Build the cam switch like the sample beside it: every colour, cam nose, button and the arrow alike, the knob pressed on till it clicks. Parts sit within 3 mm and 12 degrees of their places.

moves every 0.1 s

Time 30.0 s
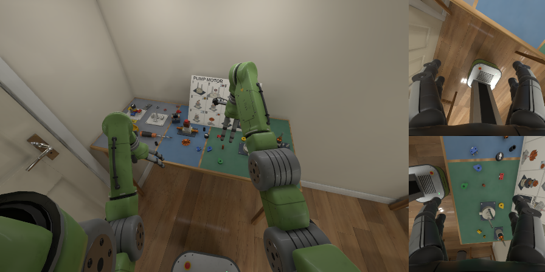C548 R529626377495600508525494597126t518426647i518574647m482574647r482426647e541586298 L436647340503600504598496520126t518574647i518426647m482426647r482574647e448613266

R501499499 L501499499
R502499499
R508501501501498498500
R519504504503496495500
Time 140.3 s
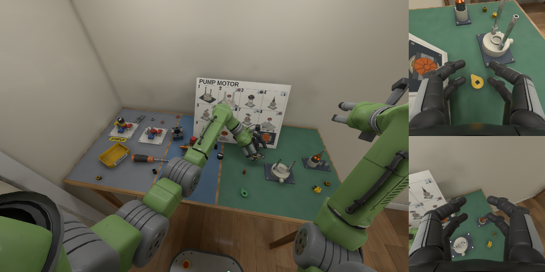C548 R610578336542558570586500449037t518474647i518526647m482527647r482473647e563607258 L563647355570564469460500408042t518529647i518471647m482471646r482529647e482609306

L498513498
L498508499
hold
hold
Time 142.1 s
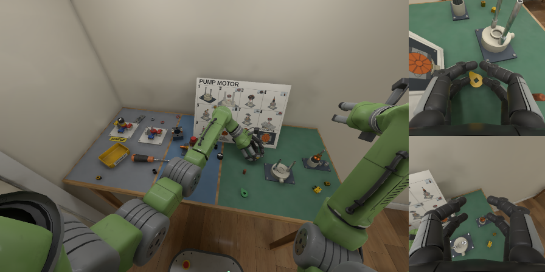C548 R610578336542558570586500449037t518474647i518526647m482527647r482473647e563607258 L563650355570564468459500409002t518512644i518493642m482480646r482519646e482610307

L500482499
L499481499
L499487499
hold
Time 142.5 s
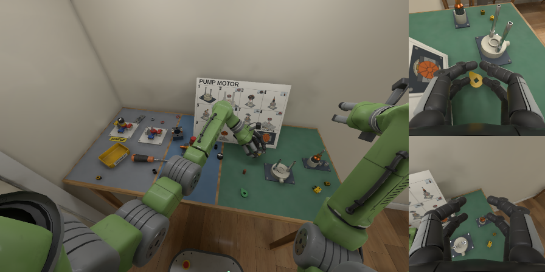C548 R610578336542558570586500449037t518474647i518526647m482527647r482473647e563607258 L563643355570564469459500409002t518512644i518493642m482480646r482519646e482608307

hold
L499497499500497500500
L497494499500493500500
L494491499500489500500
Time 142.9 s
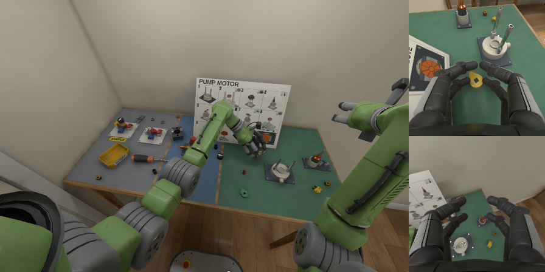C548 R610578336542558570586500449037t518474647i518526647m482527647r482473647e563607258 L563642355571565472463500407002t518512644i518493642m482480646r482519646e481609305

L491489501500486499500
L486488503500484499500
L481487505500482500500
L477487507500481500500
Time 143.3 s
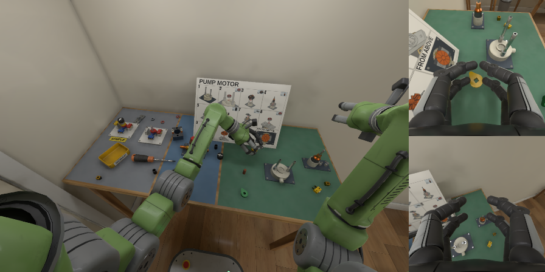C548 R610578336542558570586500449037t518474647i518526647m482527647r482473647e563607258 L557637357576564490487500401002t518512644i518493642m482480646r482519646e475615297

L474488508500482499500
L470489509500482499500
L468490511500481500500
L467491512500481500500
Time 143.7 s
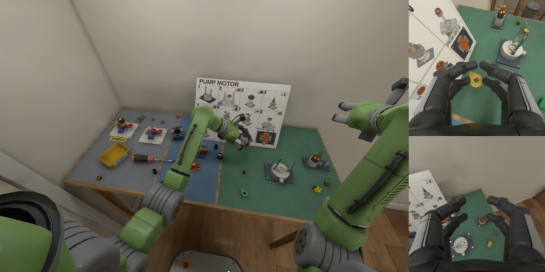C548 R610578336542558570586500449037t518474647i518526647m482527647r482473647e563607258 L545632362576564512515500401002t518512644i518493642m482480646r482519646e468619289

L466491512500482500500
L465492513500482500500
L464493513500481500500
L463494513500481500500
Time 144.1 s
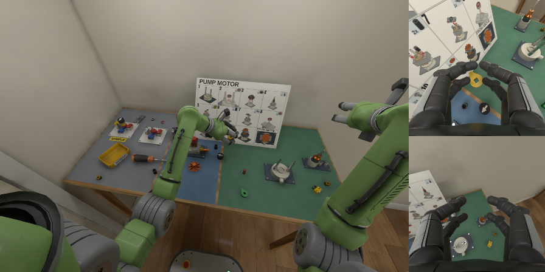C548 R610578336542558570586500449037t518474647i518526647m482527647r482473647e563607258 L530629369570564532542500409002t518512644i518493642m482480646r482519646e463621283

L463494513500481501500
L463494514500481501500
L463495513500481500500
L463495512500481500500
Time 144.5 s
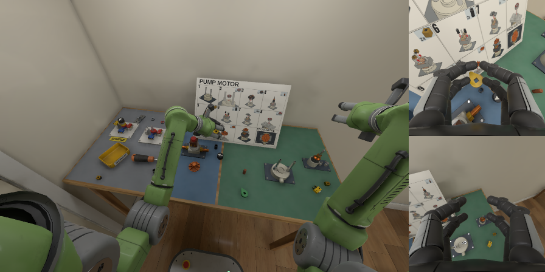C548 R610578336542558570586500449037t518474647i518526647m482527647r482473647e563607258 L513627376558564551566499425002t518512644i518493642m482480646r482519646e459622279

L463496512500481500500
Re500500499 L462496512501481500500e496510500
L462496512501481501500
L462497511500481501500
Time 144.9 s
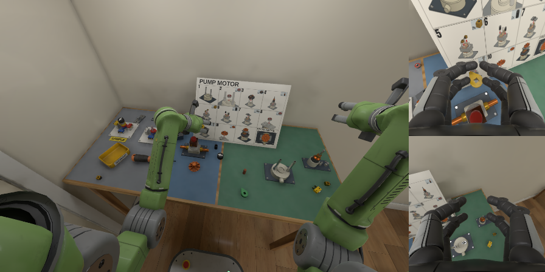C548 R610578336542558570586500449037t518474647i518526647m482527647r482473647e563607258 L497625383541564565585500447002t518512644i518493642m482480646r482519646e457625277

L461497510500481500500
L461497510500481500500
L462498509500481501500
L461499509500481501500
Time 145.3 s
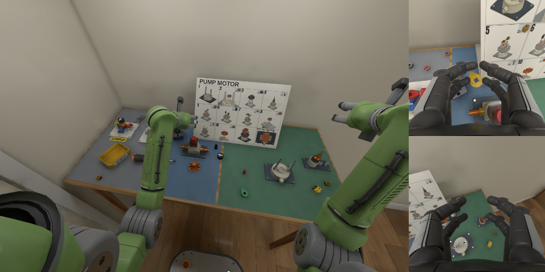C548 R610578336542558570586500449037t518474647i518526647m482527647r482473647e563607258 L479624388521564574596500473002t518512644i518493642m482480646r482519646e456625277

L461500508500481500500
L461500508500481500500
L461500507501481501500
L462500506501481501500
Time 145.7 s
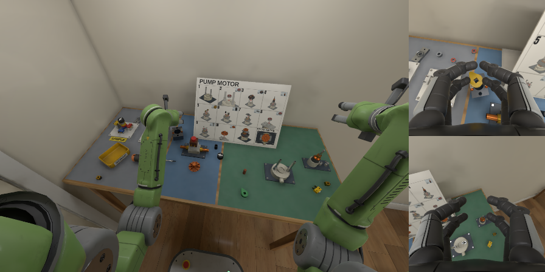C548 R610578336542558570586500449037t518474647i518526647m482527647r482473647e563607258 L461624392500564577600500501002t518512644i518493642m482480646r482519646e454624278

L462501505500481500500
L464503504500481500500
L466504503500481501500
L469504502500481501500
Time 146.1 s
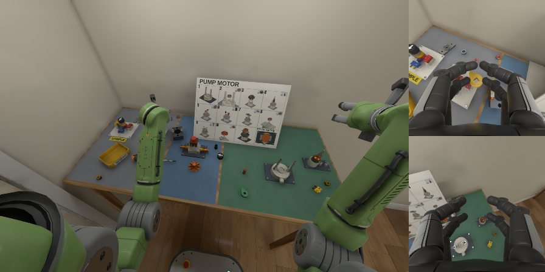C548 R610578336542558570586500449037t518474647i518526647m482527647r482473647e563607258 L445626394478564574596500529002t518512644i518493642m482480646r482519646e454623281

L472505502500481500500
L477507501500481500500
L482508500500482501500
L489507500500485501500
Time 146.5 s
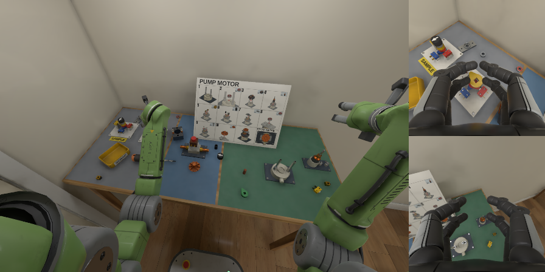C548 R610578336542558570586500449037t518474647i518526647m482527647r482473647e563607258 L434629395458564565584500554002t518512644i518493642m482480646r482519646e454622285

L494506500500488500500
L497505500501491500500
L499504499500493500500
hold
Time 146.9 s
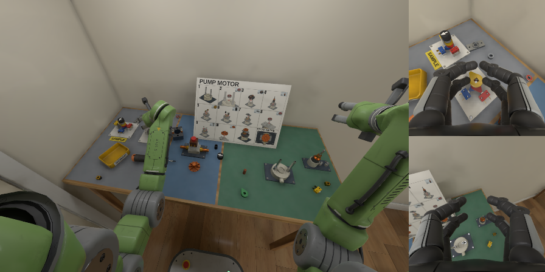C548 R610578336542558570586500449037t518474647i518526647m482527647r482473647e563607258 L432632395449564558575500566002t518512644i518493642m482480646r482519646e456621288

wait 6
L500500499
hold
hold
L500499499
L500500499
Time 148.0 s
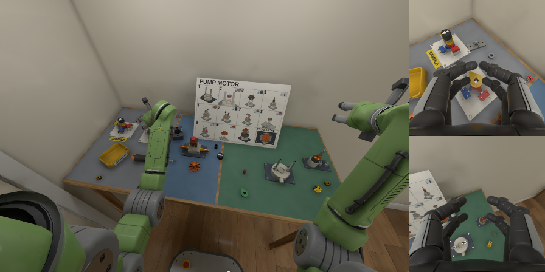C548 R610578336542558570586500449037t518474647i518526647m482527647r482473647e563607258 L432632395449564557575500566002t518512644i518493642m482480646r482519646e456621289

L500502499
L499504499500499500500
L499505499
L500504499
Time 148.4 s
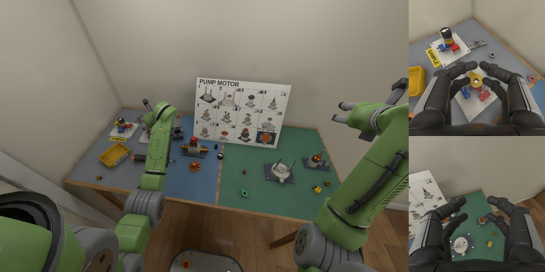C548 R610578336542558570586500449037t518474647i518526647m482527647r482473647e563607258 L432634395448564557574500567002t518512644i518493642m482480646r482519646e456622288

L500504499
hold
hold
hold
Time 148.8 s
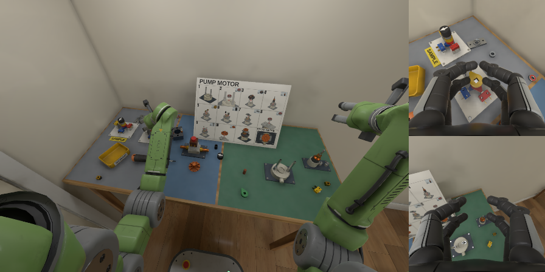C548 R610578336542558570586500449037t518474647i518526647m482527647r482473647e563607258 L432635395449564557574500567002t518512644i518493642m482480646r482519646e456622288

L500504499
L500509499
L500513499
L500513499
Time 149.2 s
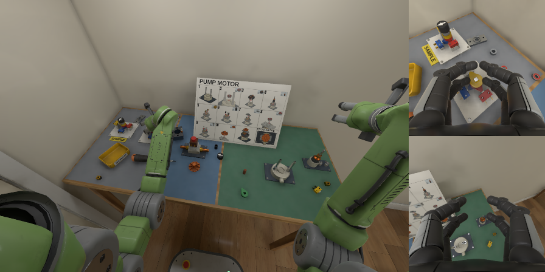C548 R610578336542558570586500449037t518474647i518526647m482527647r482473647e563607258 L432639395448564557574500567002t518512644i518493642m482480646r482519646e456623287

L500511499
L500507499
hold
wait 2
Lt500504501i500495502m500508498r500493498
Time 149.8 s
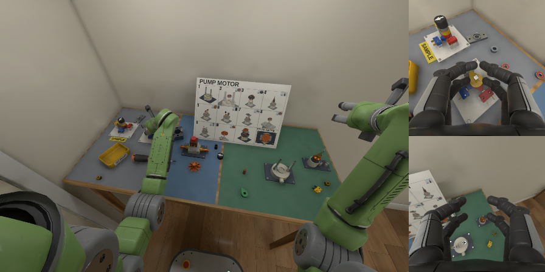C548 R610578336542558570586500449037t518474647i518526647m482527647r482473647e563607258 L432641395449564557574500567002t518512644i518493642m482480646r482519646e456625287

Lt500510503i500487504m500500499r500501500
Lt500514503i500482505m500494501r500507501
Li500485503m500494501r500508501
Lm500494501
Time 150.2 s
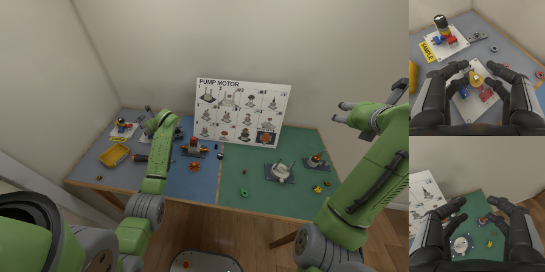C548 R610578336542558570586500449037t518474647i518526647m482527647r482473647e563607258 L432642395449564557574500567033t518525647i518476647m482475647r482525647e456625286

Lm500497500r500503500
Li500498500m500499500
hold
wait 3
R503504498500497500500 L499489499
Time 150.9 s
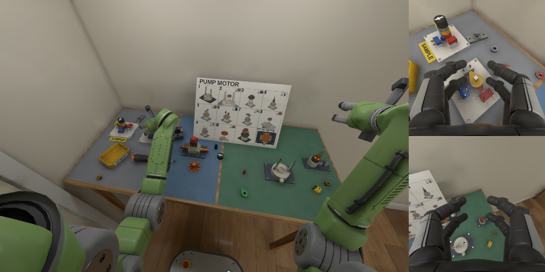C548 R610578336541558570586500449037t518474647i518526647m482527647r482473647e563607258 L432641395449564557574500567036t518526647i518473647m482473647r482527647e456625286

R507510498500493500500 L500478499
R511515497499490500500 L501468498501502500500
R513518496499487501500 L503462495501505501500
R514523495499485501500 L507458489500511501500
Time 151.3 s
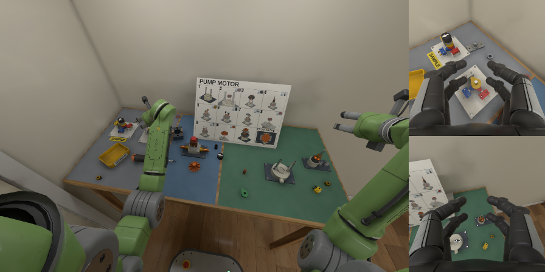C548 R615585335529559575593500464037t518474647i518526647m482527647r482473647e566610254 L433627394451563560578500563037t518526647i518473647m482473647r482527647e456621287

R514527493499484500500 L512456483501516501500
R512530491499483500500 L515457479502517501500
R509532490499483500500 L516458477502517500500
R505534488499483500500 L517457476501518500500
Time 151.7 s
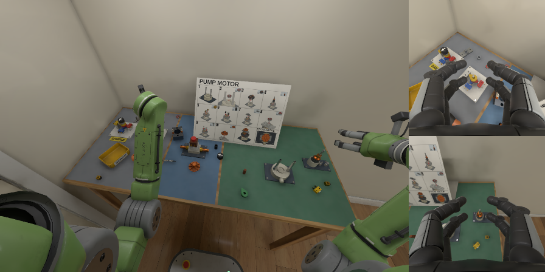C548 R619599332509561579599500489037t518474647i518526647m482527647r482473647e569614250 L440608385468561573591500540037t518526647i518473647m482473647r482527647e455619281

R502536486499483500500 L518457476501518501500
R499539484499482500500 L518457476502518501500
R497541482499482500500e500504495 L518458476502517500500e498490500
R496542480499483500500 L516461477501516500500e497490505
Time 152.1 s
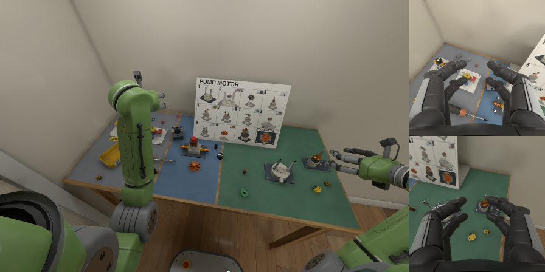C548 R618617325487562578599500516037t518474647i518526647m482527647r482473647e568618246 L449589375487558580599500515037t518526647i518473647m482473647r482527647e453615279

R495543479498483500500 L514466480501515500500e497490507
R494542480498484500500e501502498 L511473484501512500500e497492508
R494540482499484500500 L508480488501509499500e497494508
R496533487499486499500 L504489493500505499500
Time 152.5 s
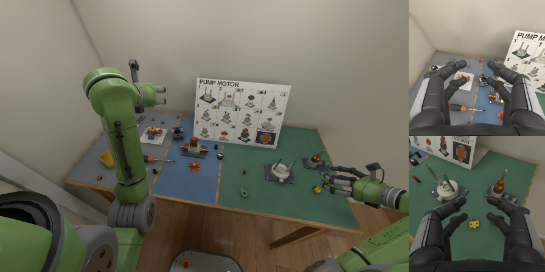C548 R615635317469563571592500540037t518474647i518526647m482527647r482473647e568620243 L454579369501557582600500499037t518526647i518473647m482473647r482527647e452612281

R498525491499489499500 L501496497500502500500
R498516495499492499500
R499511498499494500500 L499500499
R499504499
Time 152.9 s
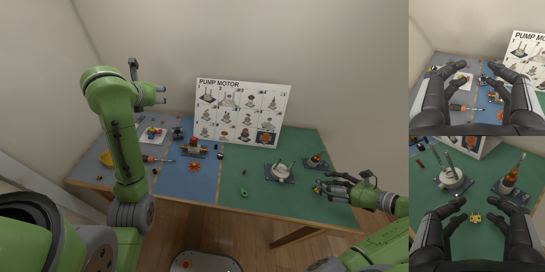C548 R615642315461564567587500550037t518474647i518526647m482527647r482473647e570621244 L454579369501557582600500498037t518526647i518473647m482473647r482527647e452611282

R499501499
hold
hold
R498505500
R496511500500500499500
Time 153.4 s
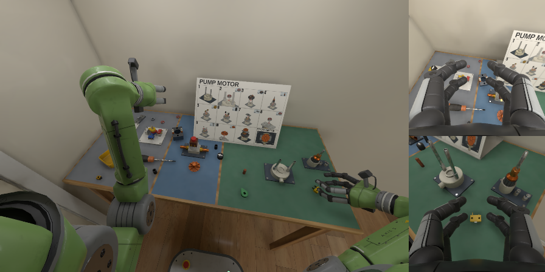C548 R614643316462564567587500550037t518474647i518526647m482527647r482473647e570622244 L454579369501557582600500498037t518526647i518473647m482473647r482527647e452611282

R496515500
R497516500
R498513499
R499507499
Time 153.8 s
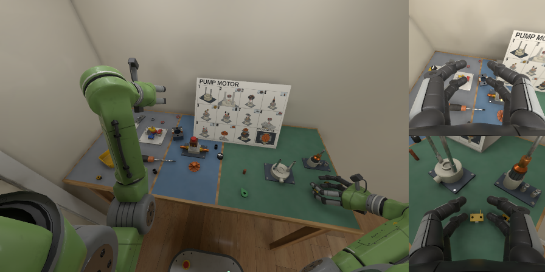C548 R613650316462564567587500550037t518474647i518526647m482527647r482473647e568625243 L454579369501557582600500498037t518526647i518473647m482473647r482527647e452611282

R499503499
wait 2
Rt500503500i500497500m500497500r500503500
Rt500505500i500495500m500495500r500505500
Rt500505500i500495500
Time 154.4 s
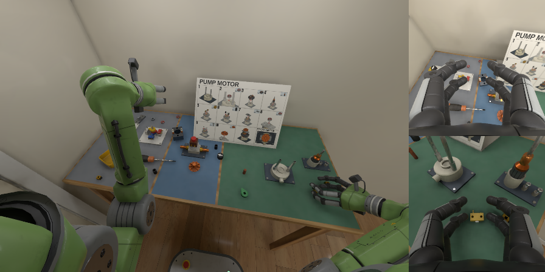C548 R613650316462564567587500550032t518476647i518524647m482525647r482474647e568625243 L454579369501557582600500498037t518526647i518473647m482473647r482527647e452611282

Rt500505500i500495500m500495500r500505500
Rt500505500i500495500m500495500r500506500
Ri500496500m500495500
Rt500501500i500499500m500499500r500503500
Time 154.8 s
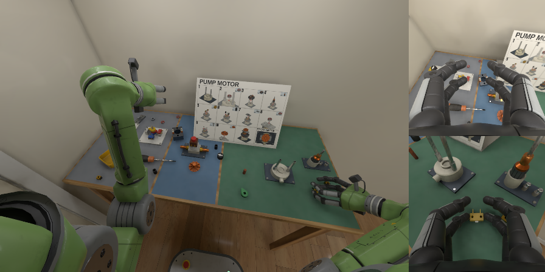C548 R613650316462564567587500550020t518483647i518519647m482520647r482478647e568625243 L454579369501557582600500498037t518526647i518473647m482473647r482527647e452611282

Rt500503499i500496498m500495498r500506498
Rt500506497i500491496m500490496r500511496
Rt500508497i500488496m500487496r500515495
Ri500491497m500488496r500514495
